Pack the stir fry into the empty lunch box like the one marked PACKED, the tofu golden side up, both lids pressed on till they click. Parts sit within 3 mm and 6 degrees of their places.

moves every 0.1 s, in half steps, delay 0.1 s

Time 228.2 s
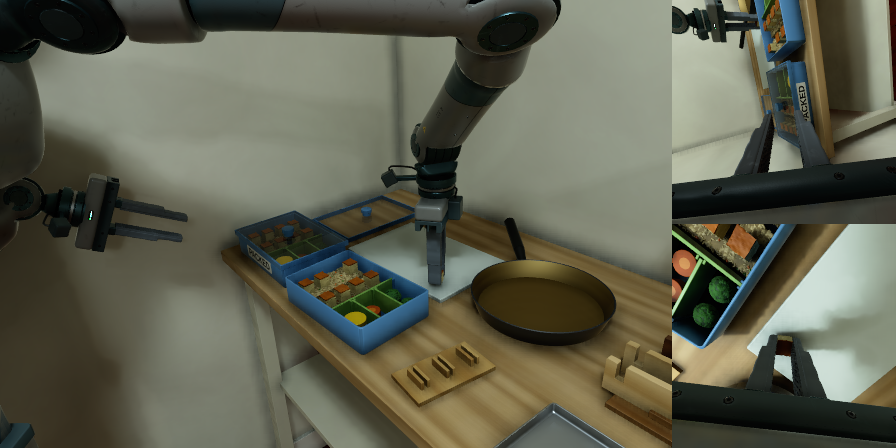C524 R539621449500600500540500592020e543499386 L419589461582544536461589478030e306593384

R442436504500466500500
R415450508500450500500
R401466510500440500500
R392478512500434500500
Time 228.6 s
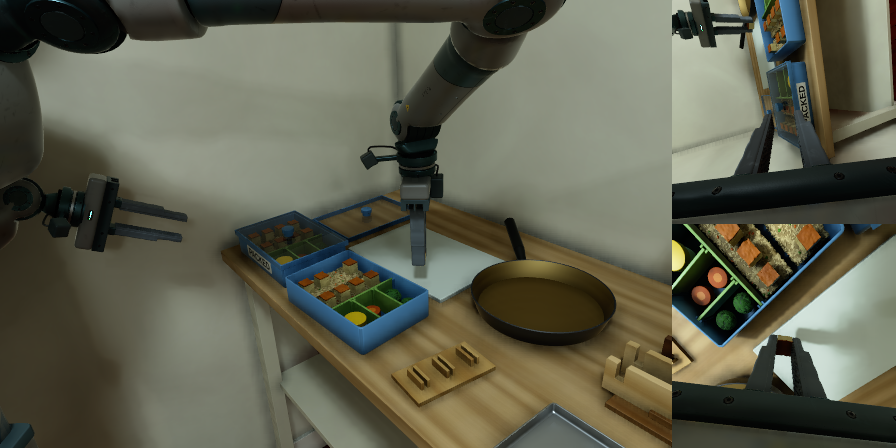C524 R529611450500600500519500598020e544494383 L419589460582544537461590478030e306593384

R390482511500432500500e499516529
R390482511500432500500
R390482511500432500500
R392484510500434500500
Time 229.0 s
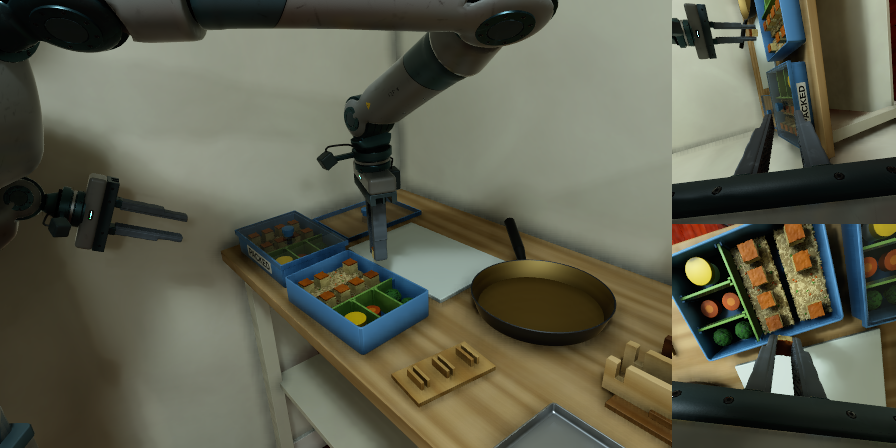C524 R510608453500600500477500597020e543497387 L419589461582544537461590478030e306593384

R395490508500438500500
R417502507498450501500
R440514504498464501500
R468516502500480500500
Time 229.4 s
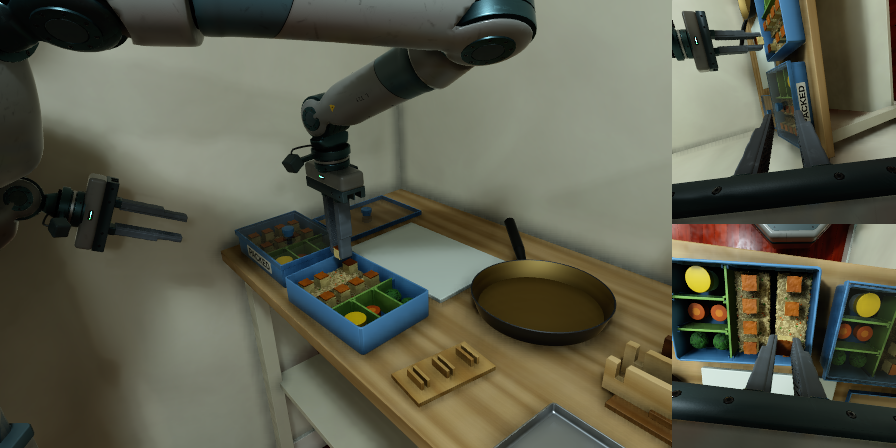C524 R493607455501600500445500583020e542503395 L419589461582544537461589478030e306593384

R484508499
hold
hold
hold
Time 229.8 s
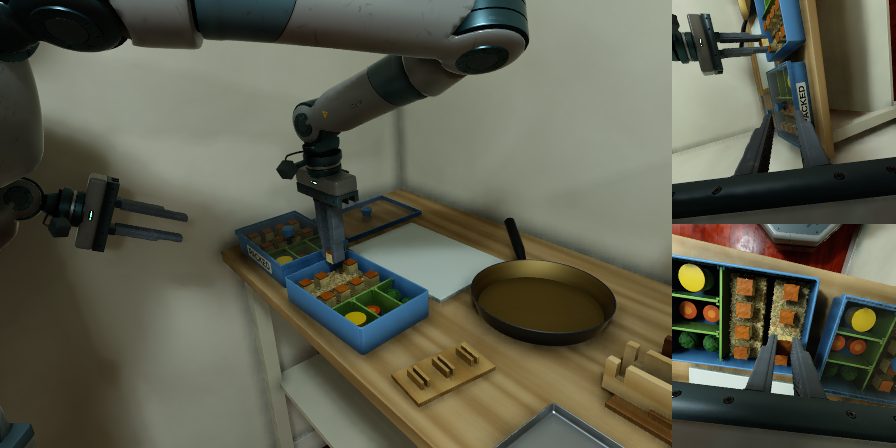C524 R490609455501600500440500580020e541505398 L419589461582544537461589478030e307593383

hold
R500512500
R500526500
R500538500
R500540500
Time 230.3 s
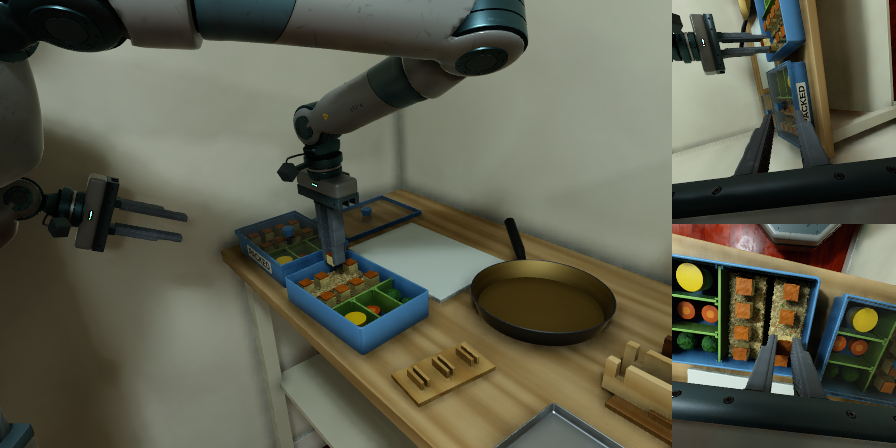C524 R491611455500600500440500580020e541506398 L419589461582544537461589478030e307593384

R499536498
R499530498500500500500
R497518499
hold
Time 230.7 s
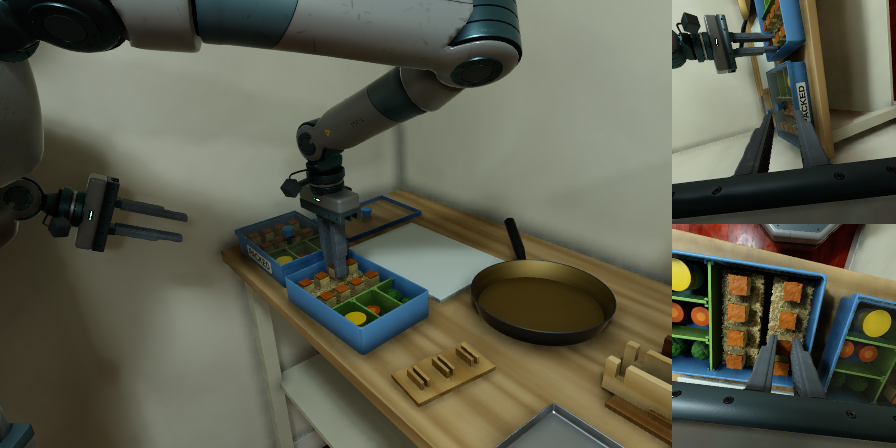C524 R491618455500600500440500580020e540509400 L419589461582544537461589478030e306593384

hold
hold
hold
R498498496500500500508
hold
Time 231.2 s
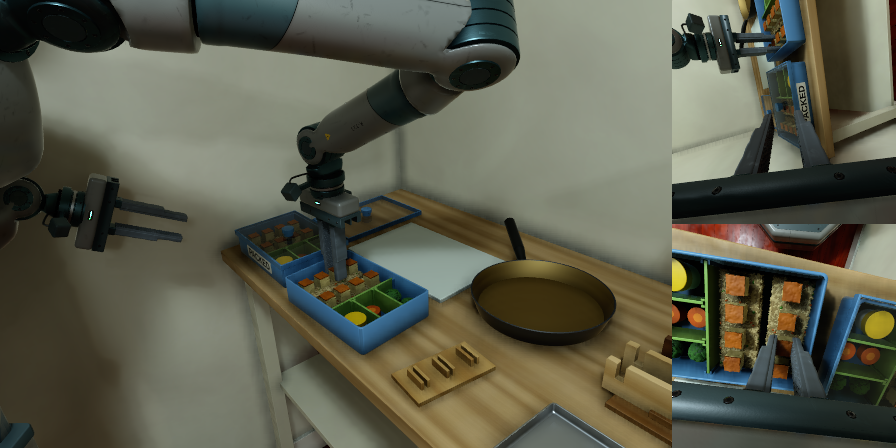C524 R491619455500600500440500580021e540510400 L419589461582544537461589478030e306593383

hold
hold
R497494499
R497476499
R498452501
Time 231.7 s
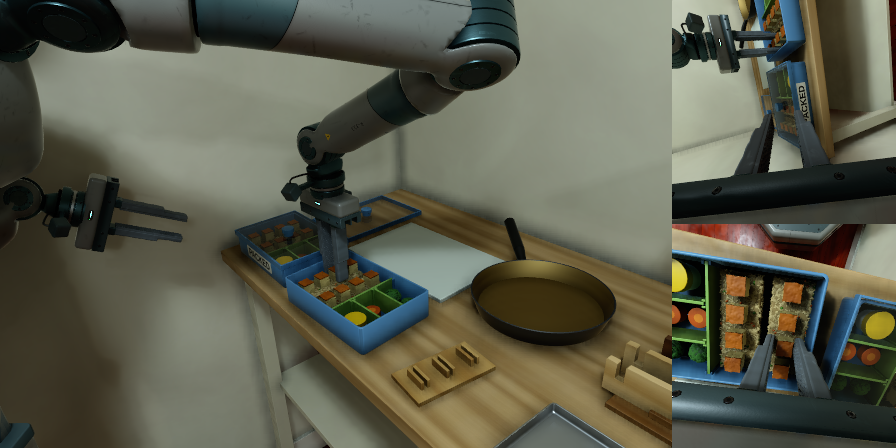C524 R491619455500600500440500580029e540510400 L419589461582544537461589478030e306593383

R499424503500504500500
R501410506500514500500
R504420518500536500500
R507444532500558500512
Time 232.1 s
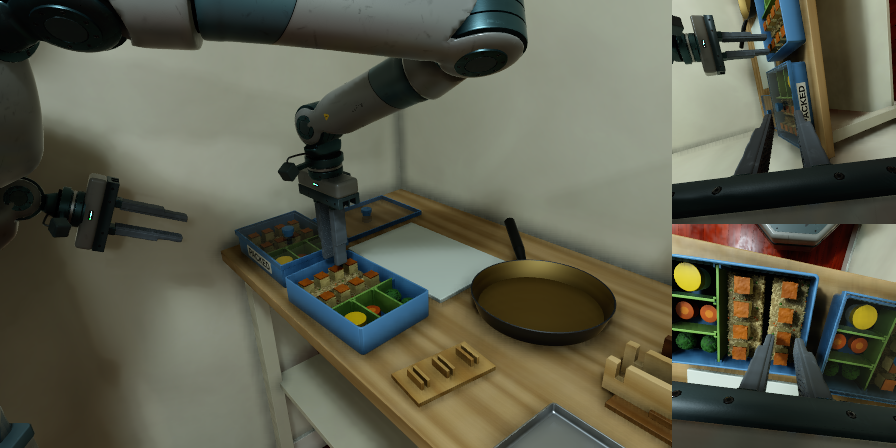C524 R491608456500600500442500582029e541505398 L419589461582544537461590478030e306593384

R508472545500574500500e496498524
R510492553500582500500
R510504553500588500500
R510506553500588500500
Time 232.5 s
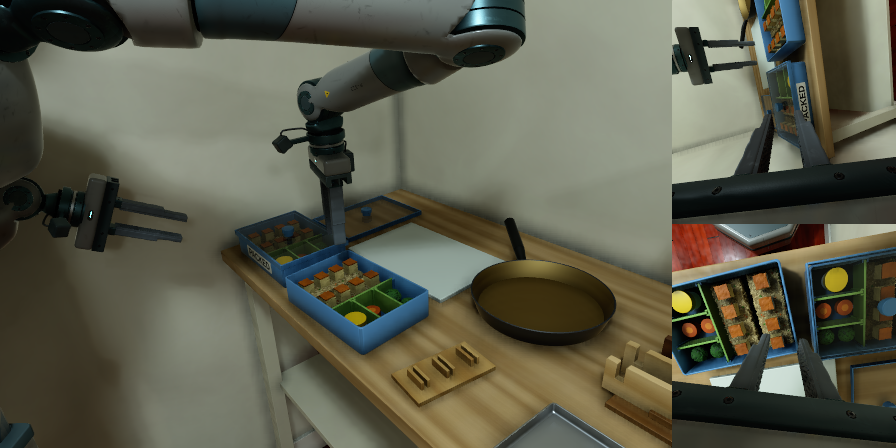C524 R493602463500600500479500598041e541504400 L419589461582544537461589478030e307593384

R512506552500588500500
R512506552502588499500
R512506552502590499500
R509508551502590499500
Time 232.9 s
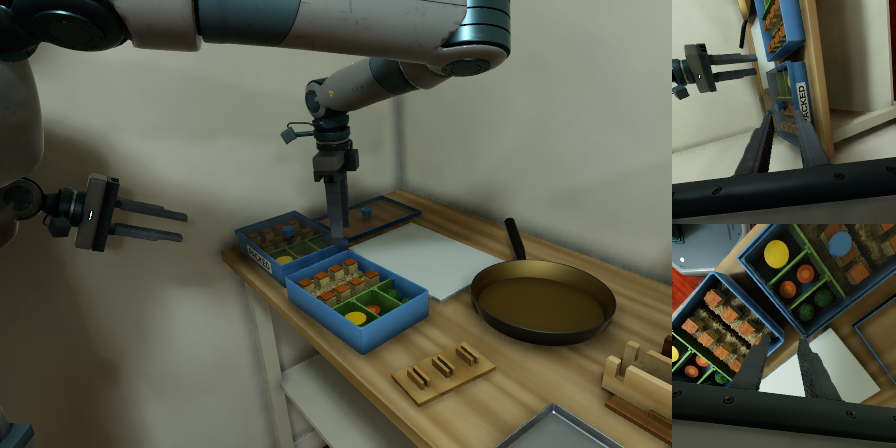C524 R495603473500600500533501594041e539508406 L419589461582544537461589478030e307593383

R510506553500588500500
R510506553500588500500
R512506552501588497500e484516536
R512506552501588497500
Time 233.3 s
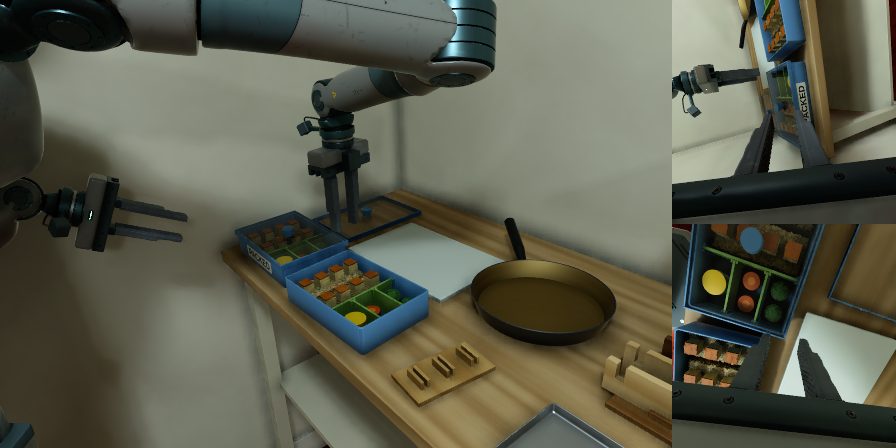C524 R497605482499600499577501564041e537512411 L419589461582544537461589478030e307593383

R512506552502588499500
R510506553502588499500
R510506553502590499500
R512506552502590499500
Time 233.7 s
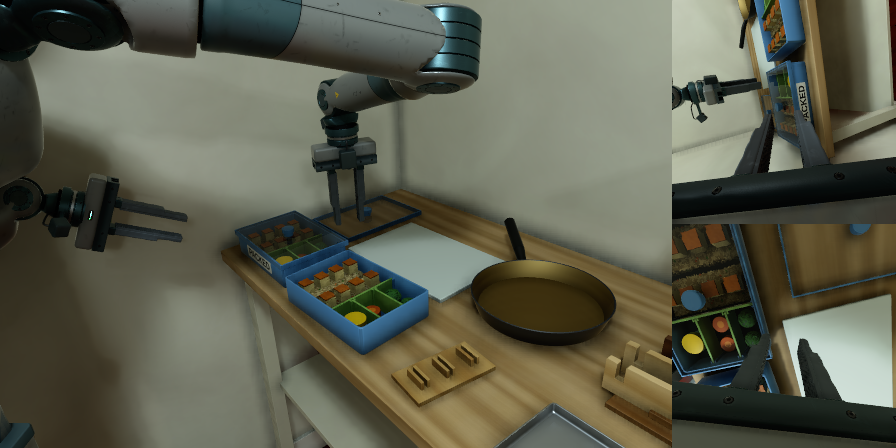C524 R499607492500600500599500514041e534515418 L419589461582544537461589478030e306593383

R512506552500588500500
R512506552500588500500
R510506553501588497500
R510506553501588497500
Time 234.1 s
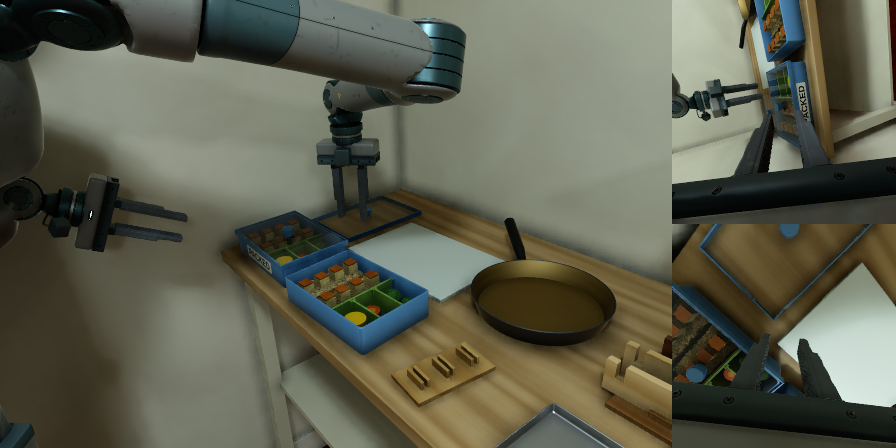C524 R502608501499600500592501461041e530519424 L419589461582544537461589478030e306593383

R512506552501588497500e473514542
R512506552502590499500
R510506553502590499500
R510506553502588499500
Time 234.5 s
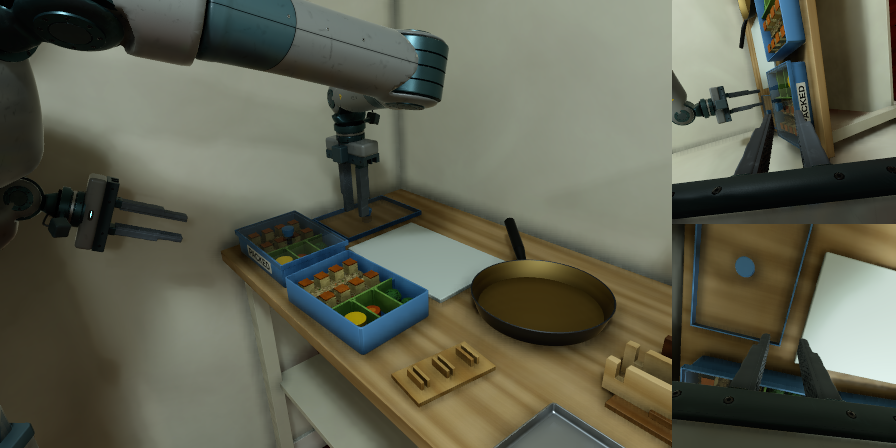C524 R504610511500600500558500419041e525522431 L419589461582544537461589478030e307593383

R510506553502588499500
R511506550500588500500
R511506550500588500500
R512506552499588498500
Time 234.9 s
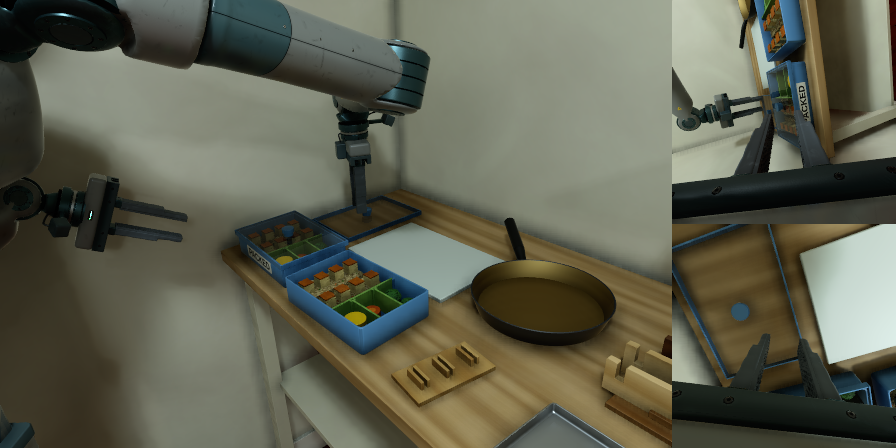C524 R506611521500600500507500400041e519525438 L419589461582544537461589478030e307593383

R510506553501588497500
R510504553501588497500
R511504550502588499500
R510504548502584499500
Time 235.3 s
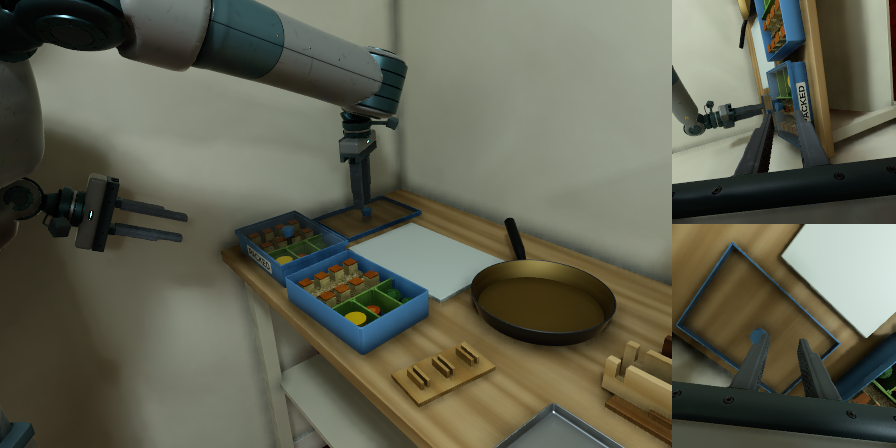C524 R509613530500600500455499411041e511527447 L419589461582544537461589478030e307593383

R508504540501570497500
R506502531501554497500
R503500516501532497500
R501498506
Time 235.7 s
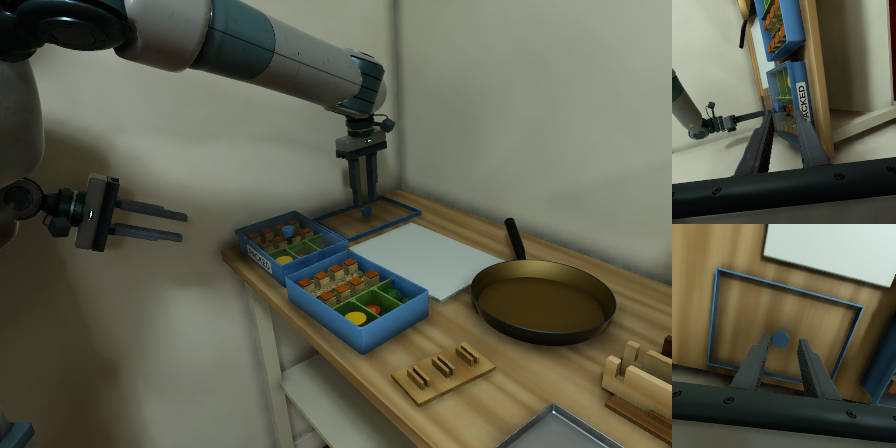C524 R510614538500600500420500440041e503528455 L419589461582544537461589478030e307593383

hold
hold
hold
hold
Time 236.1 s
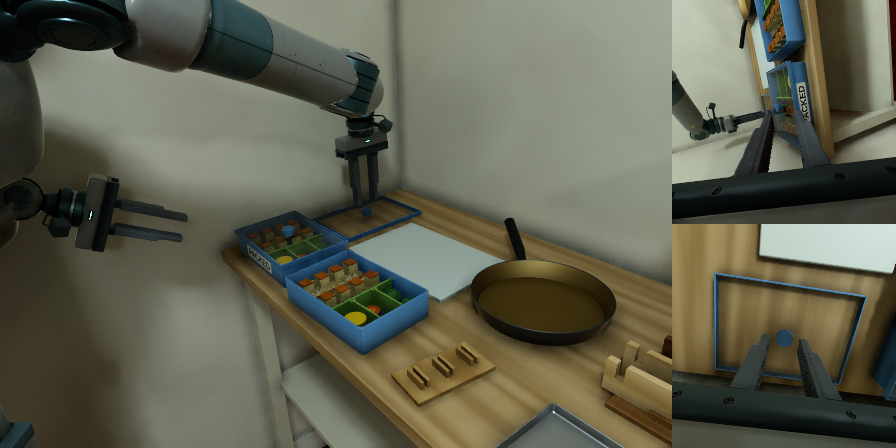C524 R511614539501600500417500445041e502527456 L419589460582544537461590478030e307593383

R496516497
R496534497
R496546497
R498542496500500500500
R498528496
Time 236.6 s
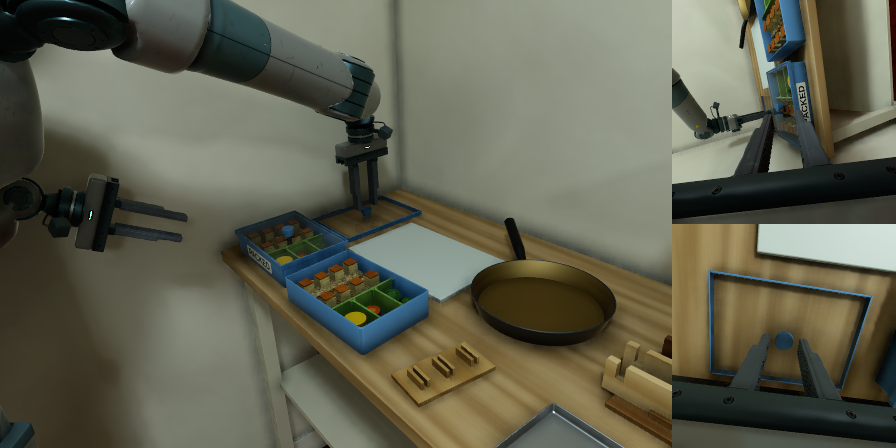C524 R511619539500600500417500445041e499529457 L419589461582544537461589478030e307593383

hold
hold
hold
R496496497500500500460
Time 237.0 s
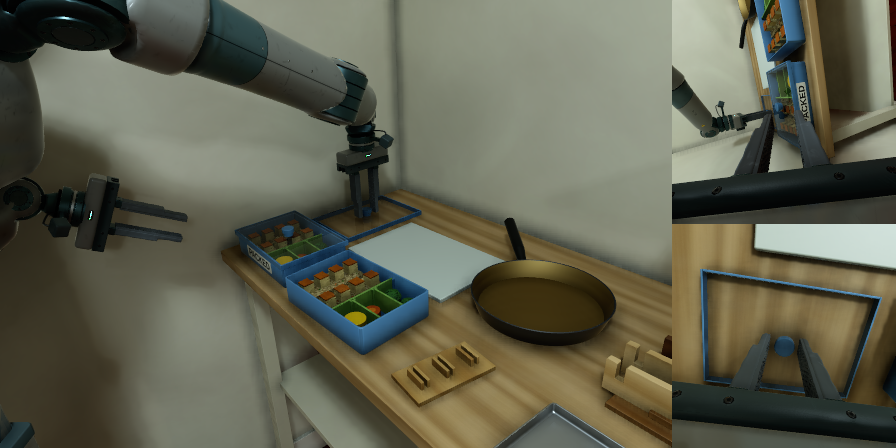C524 R511623539500600500417500445041e497531458 L419589461582544537461589478030e307593383

hold
hold
hold
hold
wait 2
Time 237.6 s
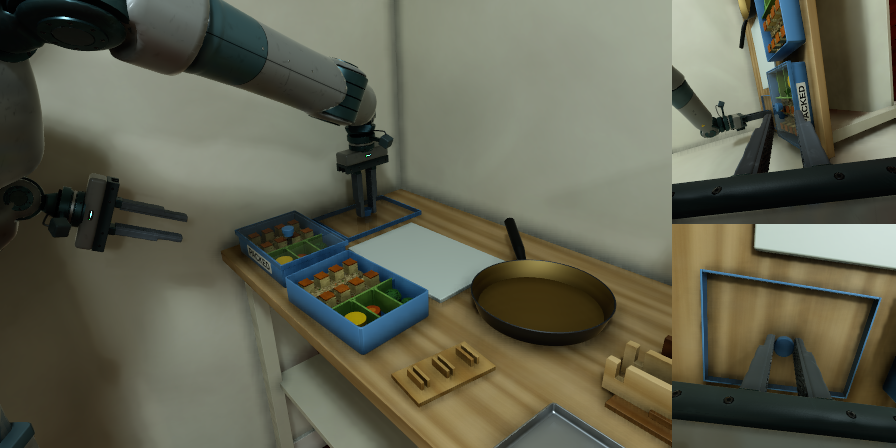C524 R511623539500600500417500445027e497531459 L419589461582544537461589478030e307593383

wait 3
R496472495
R496446495
R497414493500498500500
R498400486500494500500
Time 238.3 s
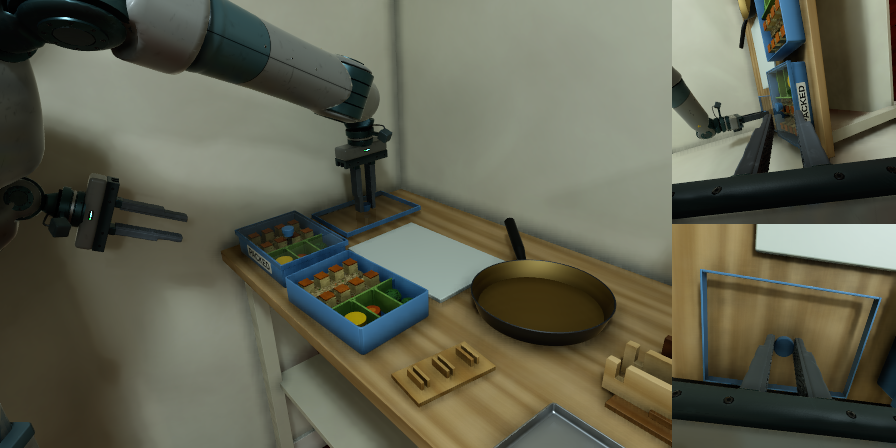C524 R510618539501600500417500445027e499530457 L419589461582544536461589478030e307593383

R494402461500482500500
R491418431501468502500
R488450401501456502500
R486476383499448503500
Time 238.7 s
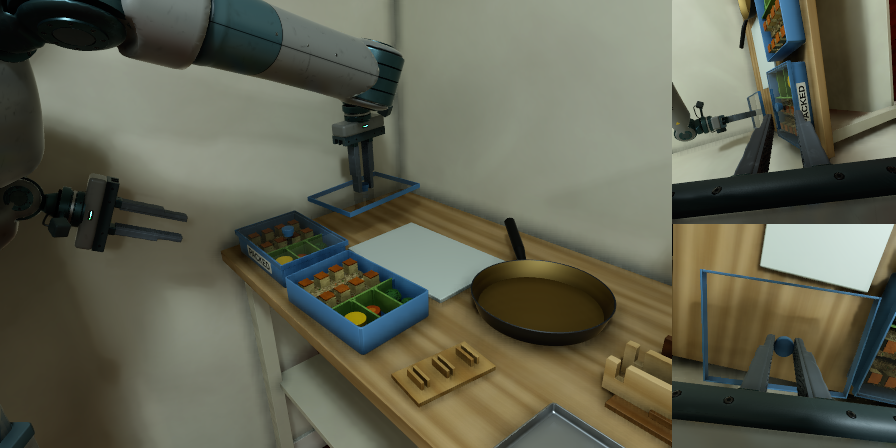C524 R510603532501600501424501434027e511524449 L419589461582544536461590478030e307593383

R484492375498444501500
R483498373498442501500
R481498374498442501500
R481500374498440501500
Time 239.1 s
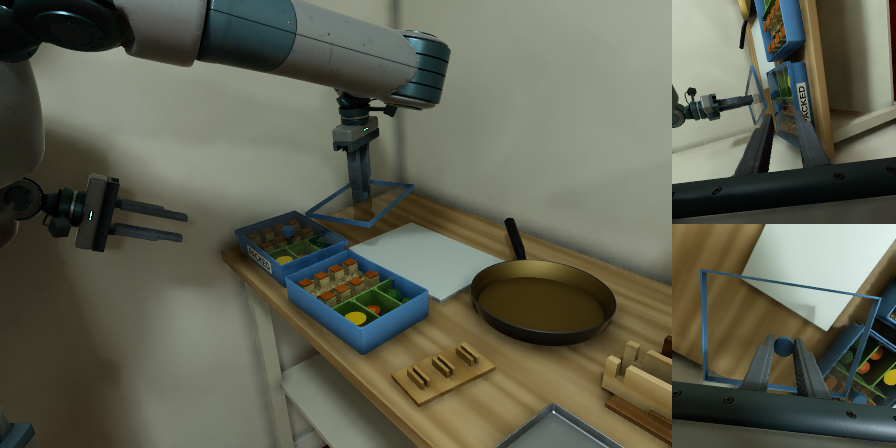C524 R507601510501600501451502413027e526522430 L419589461582544536461590478030e306593383

R483498373498440501500
R483500373498440501500
R483500373496442502500
R483500373498442501500
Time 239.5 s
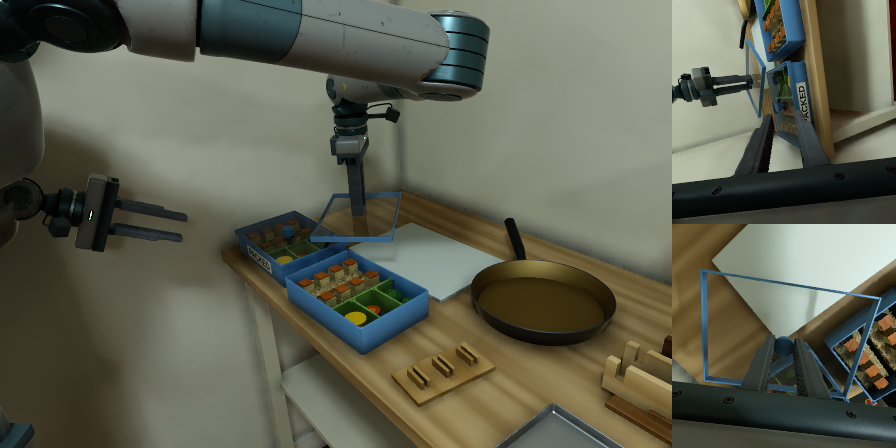C524 R505601488501600501485501401027e535516413 L419589461582544536461590478030e306593383

R484498375498442501500
R484498375498442501500
R484498375498442501500
R484498375498442501500
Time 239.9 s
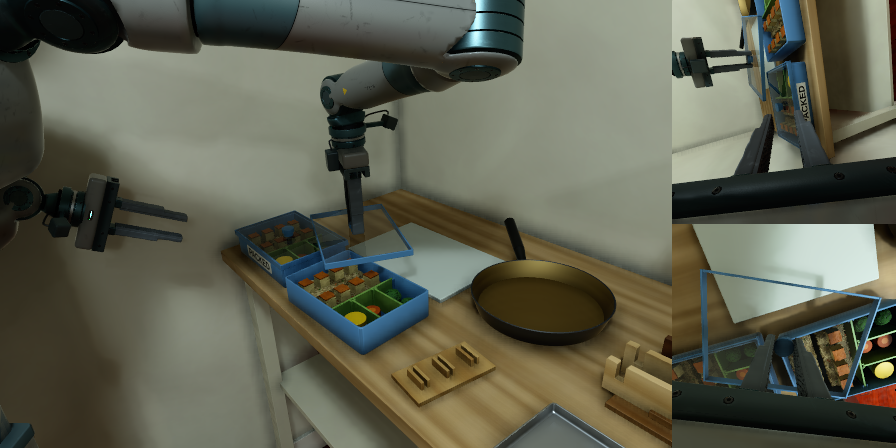C524 R502602467501600501520501402027e541508398 L419589461582544536461590478030e306593384

R485500376498444501500
R484504383498446501500
R486512407498456501500
R490520434500470500500
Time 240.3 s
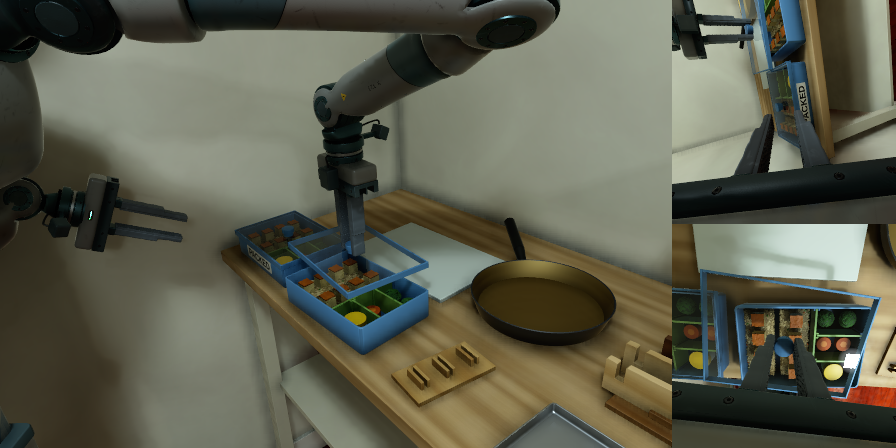C524 R500602446500600501552500415027e543498385 L419589460582544536461590478030e306593384

R494518465500484500500
R497510484
hold
hold
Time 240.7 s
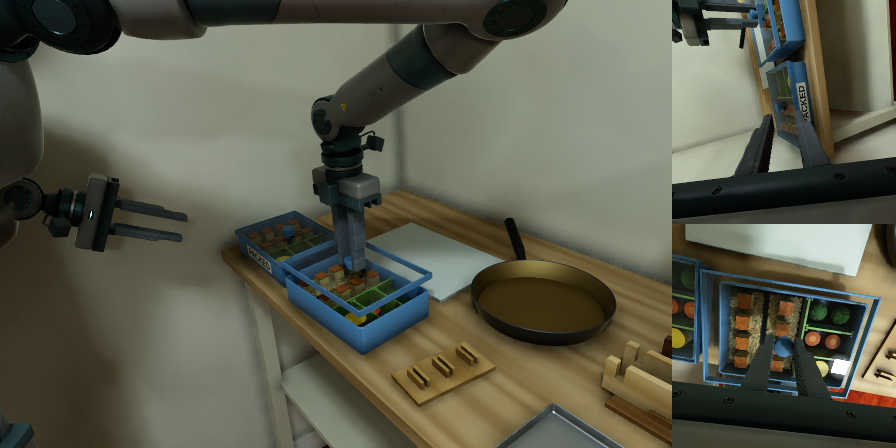C524 R499606439500600500561500420027e544495382 L419589461582544536461589478030e306593384

hold
hold
hold
R498498501
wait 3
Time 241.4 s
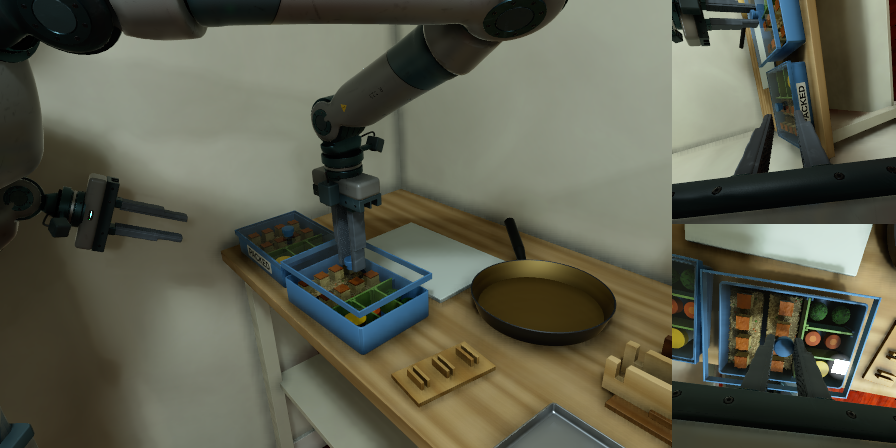C524 R499606440500600500560500420027e544495382 L419589461582544537461589478030e306593384

R497502495496500502500
R498508492495500503500
R497514490492500502500
R499514489492500502500
R498512492
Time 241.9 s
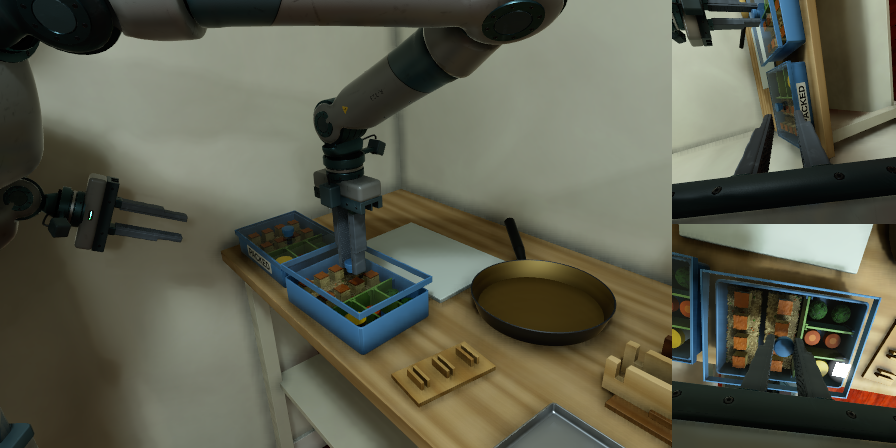C524 R499607439499600498560499420027e544496383 L419589461582544537461589478030e306593384

R500510496
R497506495
R497500493
R497498493
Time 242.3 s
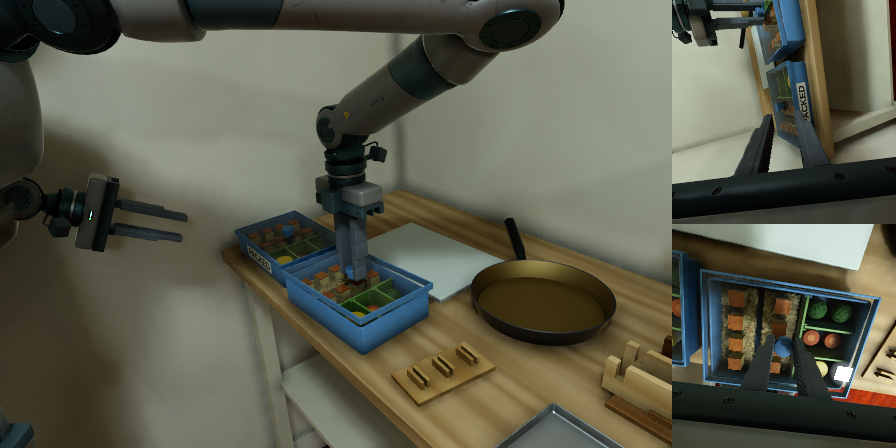C524 R499610438498600495560497420027e543498384 L419589461582544537461589478030e306593384

R497498493
R497500495504500498500
R497502495505500497500
R498504496508500498500
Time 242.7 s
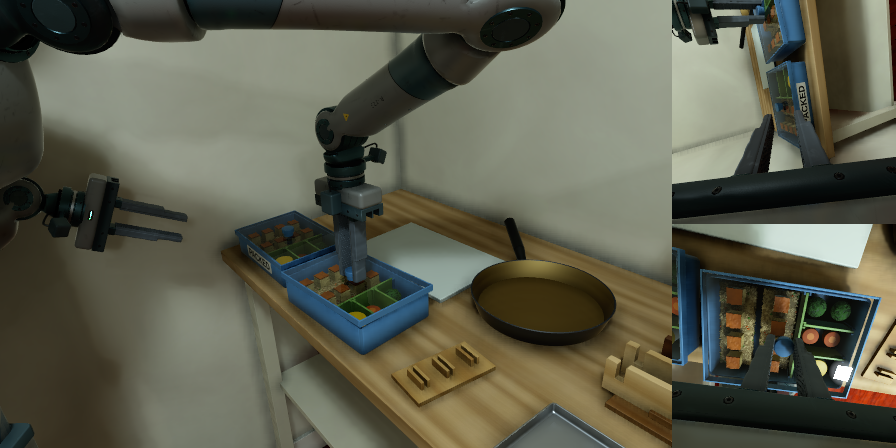C524 R499610437499600496560497420027e543497383 L419589461582544537461589478030e306593384

R496506497508500498500
R499506498
R497504499
hold
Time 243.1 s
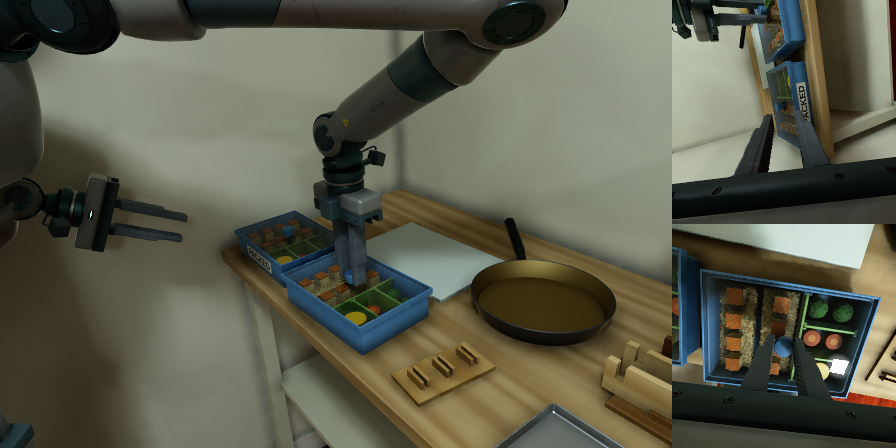C524 R499611437500600500560500420027e544497382 L419589461582544537461589478030e306593384

hold
hold
R499510498
R499520498
R499530498
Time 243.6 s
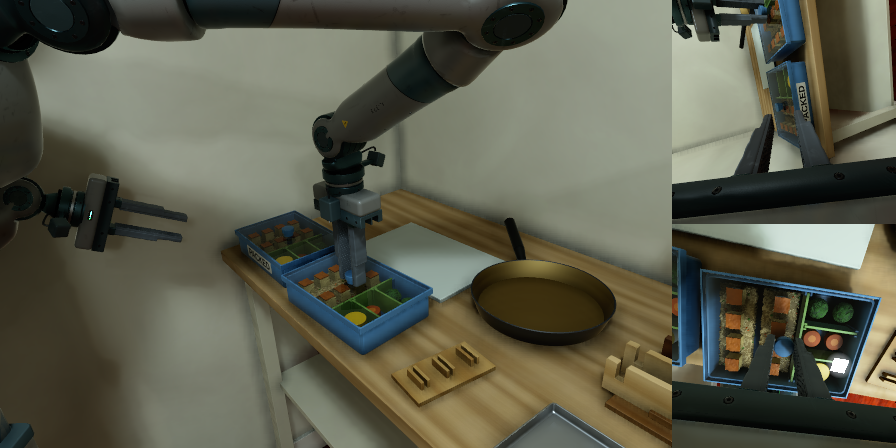C524 R499612437500600500560500420027e544497382 L419589460582544537461590478030e307593384

R499538498
R499536498
hold
R498534496500500500500
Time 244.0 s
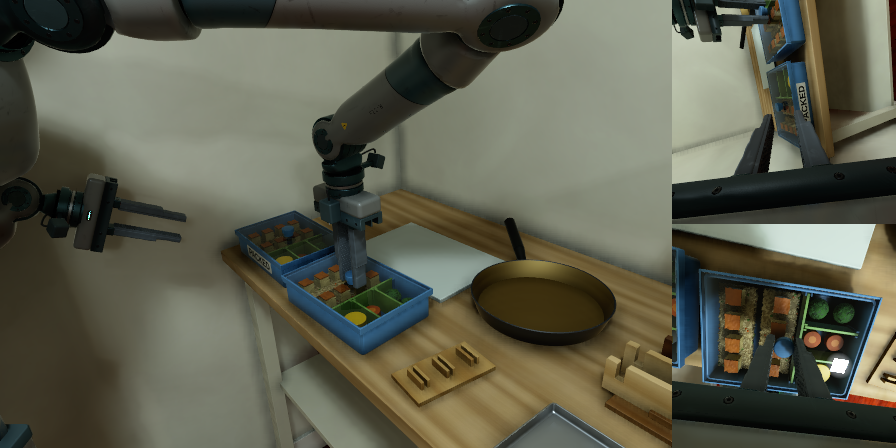C524 R499613437500600500560500420027e543498383 L419589460582544537461590478030e307593384

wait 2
R498522496
R498512496
R498500496
R498492496
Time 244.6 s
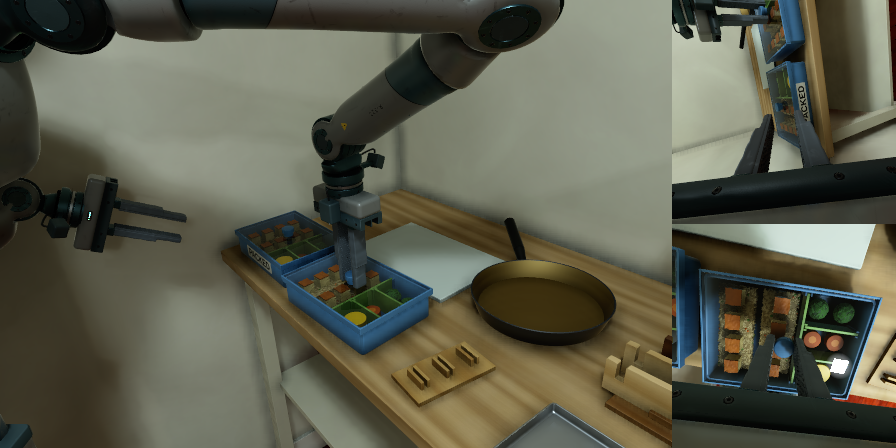C524 R499613437500600500560500420027e543498383 L419589460582544537461590478030e307593384

R498490496
hold
hold
R497490499
